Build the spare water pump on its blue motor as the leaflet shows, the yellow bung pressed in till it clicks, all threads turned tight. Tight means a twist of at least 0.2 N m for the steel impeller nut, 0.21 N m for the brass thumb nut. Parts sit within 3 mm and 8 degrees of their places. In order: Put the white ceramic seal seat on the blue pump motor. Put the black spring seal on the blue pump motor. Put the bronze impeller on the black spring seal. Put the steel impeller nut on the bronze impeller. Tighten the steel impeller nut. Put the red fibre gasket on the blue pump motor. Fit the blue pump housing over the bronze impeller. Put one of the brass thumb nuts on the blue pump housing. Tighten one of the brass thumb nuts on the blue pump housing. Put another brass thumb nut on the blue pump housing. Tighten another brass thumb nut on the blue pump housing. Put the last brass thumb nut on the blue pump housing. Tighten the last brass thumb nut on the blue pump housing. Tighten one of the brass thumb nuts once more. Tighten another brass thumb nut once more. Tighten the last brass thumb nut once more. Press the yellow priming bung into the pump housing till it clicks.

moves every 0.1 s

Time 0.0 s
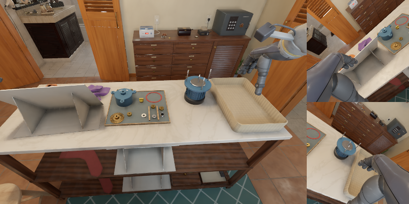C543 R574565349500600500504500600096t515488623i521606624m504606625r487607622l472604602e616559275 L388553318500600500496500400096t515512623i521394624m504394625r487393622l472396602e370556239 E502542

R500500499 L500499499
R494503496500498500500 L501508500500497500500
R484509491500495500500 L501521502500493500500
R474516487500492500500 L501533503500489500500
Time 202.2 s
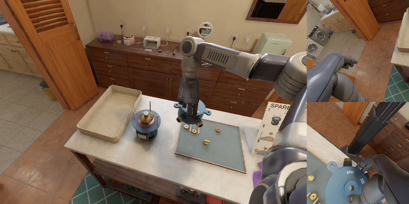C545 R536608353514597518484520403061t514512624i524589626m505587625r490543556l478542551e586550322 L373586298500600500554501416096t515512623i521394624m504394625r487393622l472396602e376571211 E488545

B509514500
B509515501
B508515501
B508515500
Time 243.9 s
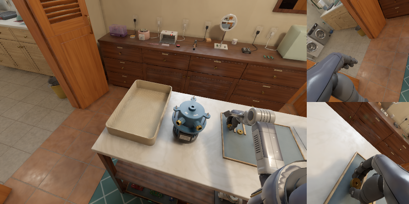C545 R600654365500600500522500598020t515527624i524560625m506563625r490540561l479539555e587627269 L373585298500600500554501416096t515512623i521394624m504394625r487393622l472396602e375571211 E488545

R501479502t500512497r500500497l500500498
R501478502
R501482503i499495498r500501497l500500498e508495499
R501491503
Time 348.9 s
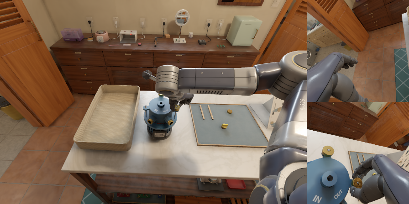C545 R521610356500600501564499577020t516528625i524561625m506565625r490543556l478542551e583550323 L373585297500600500554500416096t515512623i521394624m504394625r487393622l472396602e376571209 E488545

Rt501499500i500502500m500502500
R503502501499500500500t500498500i500503500m500504500
R501502501t499497500i500504500m500504500
Rm500502500
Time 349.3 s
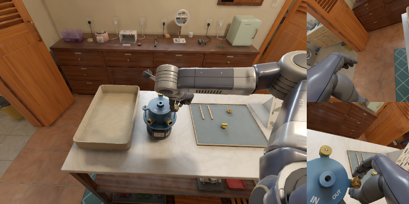C545 R521610356500600500564500577028t516525625i524565625m506569625r490543556l478542551e582550323 L373584296500600500554501416096t515512623i521394624m504394625r487393622l472396602e375571209 E488545

hold
Ri500503500r500498503l500500502
Ri500503500r500498506l501498505
Rt499500500i500503500m500501500r500498506l501497504
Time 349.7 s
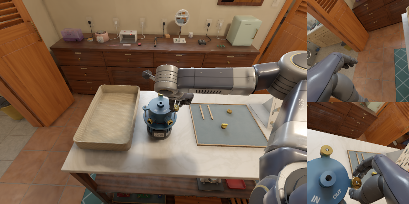C545 R521610356500600500564500577030t516524625i524568625m506569625r490540560l478541555e582550324 L373584296500600500554500416096t515512623i521394624m504394625r487393622l472396602e375571209 E488545

Rr500500502l501498504
Ri500501500r500500502l500500503
Rr500500502
Rl500500502
R501502502500496500500r500500502
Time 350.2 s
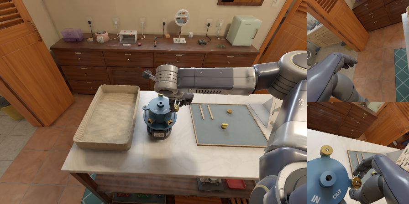C545 R521610356500600500564500577031t515524625i524570625m506570625r490540564l478540558e582550324 L373584297500600500554500416096t515512623i521394624m504394625r487393622l472396602e375571209 E488545

R501502502500478500500r500500502
R501502502500459500500e530493480
R502502501499450500500r500500501
R502502501499449501500e538500468
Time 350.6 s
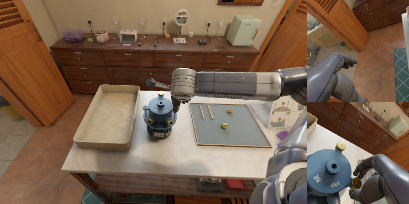C545 R521610356501600500517500598031t515524625i524570625m506570625r490540566l478539559e595550315 L373584296500600500554500416096t515512623i521394624m504394625r487393622l472396602e375571210 E488545

R501502501500452501500
R499502501500456501500e523497474
R497502501500459501500
R495501500499460501500
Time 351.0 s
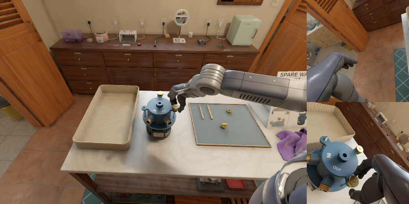C545 R522610357502600501453500588032t515524625i521570625m506570625r490540566l478539559e606552302 L372584297499600500554500416096t515512623i521394624m504394625r487393622l472396602e374571209 E488545

R494501497499461502500
R493502496499460502500e503518499
R492502494498459501500i503503501e496516507 Le503503493
R495502497499458500500i504504501e491518514
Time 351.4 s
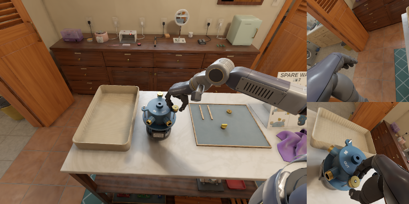C545 R520611355501600501412500547031t515524625i523569625m506570625r490540566l478539559e608562301 L372585296500600500554500416096t515512623i521394624m504394625r487393622l472396602e374572208 E488545

R500502501499454500500i502502501e484520520
R503503503498449500500
R503503504499448500500i499500500e469505532
R502503504499448500500e464495534
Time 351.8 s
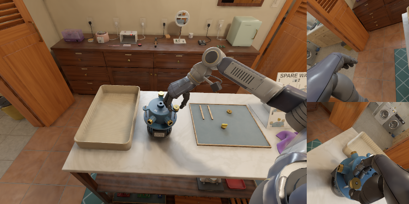C545 R521611356500600501403500476032t515524625i525571626m506570625r490540566l478539559e599571313 L373585297500600500554501416096t515512623i521394624m504394625r487393622l472396602e375572210 E488545

R501503503499447499500i499499500e460492532
R500502502499452499500
R500501501499472499500
R501501500500491499500m500501501
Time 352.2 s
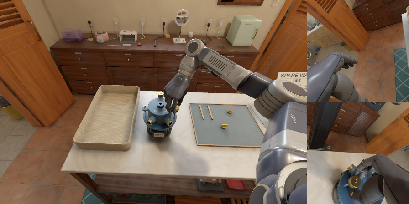C545 R521611356500600500436500423031t515524625i524570626m506570625r490540566l478539559e584569323 L373585296500600500554500416096t515512623i521394624m504394625r487393622l472396602e375572209 E488545

hold
R502502502t500506500i500494500m500496501
Rm500495500
Rt500506500i500493500m500494500
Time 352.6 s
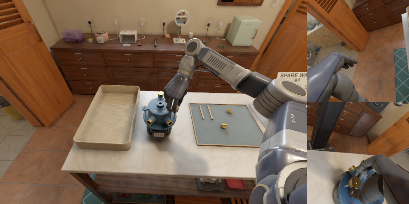C545 R521611356500600500437500423025t515527625i524566626m506569626r490540566l478539559e584569324 L373585296500600500554501416096t515512623i521394624m504394625r487393622l472396602e375572210 E488545

Rt500500499i500493499m500499499
Rt500502499i500498499m500498499
Rt500508498i499497499m500495498r500500499
Rt501513497i499495498m500493498r500500497l501500498
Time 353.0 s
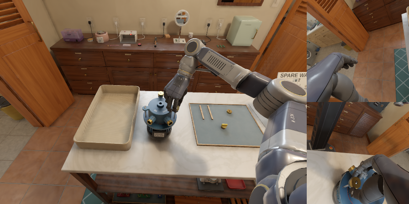C545 R521611356500600500437500423023t515528624i524563626m507568626r490540565l478539559e584569324 L373585297500600500554500416096t515512623i521394624m504394625r487393622l472396602e375572210 E488545

Rt501515496i499493498m499492497
R501502503500505500500r500500497l501500497e505493498
R501502503500524500500r500500497e521495488
R501503503500543500500t501513497r500500497l500500498
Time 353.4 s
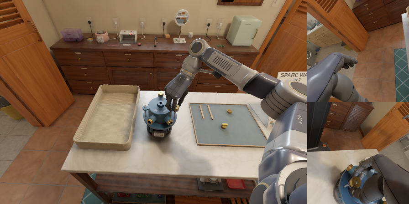C545 R521610356501600500420501440020t514530624i525563626m506565624r490540561l479540556e588568321 L373584297500600500554500416096t515512623i521394624m504394625r487393622l472396602e375571210 E488545

R500503502500551500500i498492498r500500497l500500498e540501469
R500502502500552500500e538493467
R500502503501552501500m500496499r500501497l500501498
R500502503501550501500e527477471
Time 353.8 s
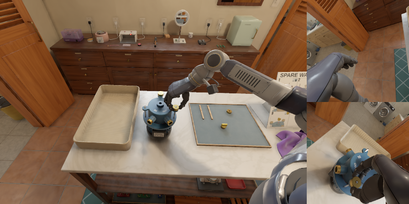C545 R521611356501600500401501514020t514529624i524562626m506565624r490540558l479540553e603569308 L373585297500600500554501416096t515512623i521394624m504394625r487393622l472396602e375572210 E488545

R500502503500546501500e519459477
R501502505501541501500t505513497i498494498r500501499l500501498
R501502506501538500500t508513496
R502502507501537500500e494465499
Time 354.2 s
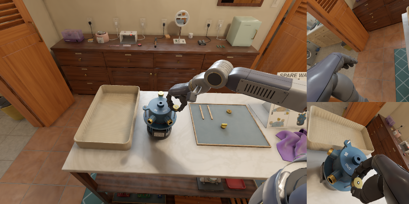C545 R520611356501600500427501568018t515530624i524560625m506566625r490541557l478541551e609554302 L373585297500600500554501416096t515512623i521394624m504394625r487393622l472396602e375572211 E488545

R502502506500536500500i498497499m500493498r499501499e494486505
R503502505500538500500e492506513
R503503505500542499500e483501523
R503503504500546499500t501513497m500496499r500501499e472490531
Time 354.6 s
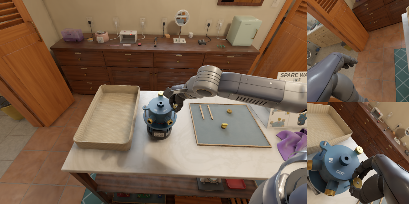C545 R520610356499600499477500597018t517530624i524560625m506564625r490542556l478541551e605554306 L373584297500600500554501416096t515512623i521394624m504394625r487393622l472396602e375571210 E488545

R503503504500549499500e459484537
R503503504500552498500e452486540
R504503503500553498500e447490538
R504502503499548498500t500509498i499497499m500497499e450489530
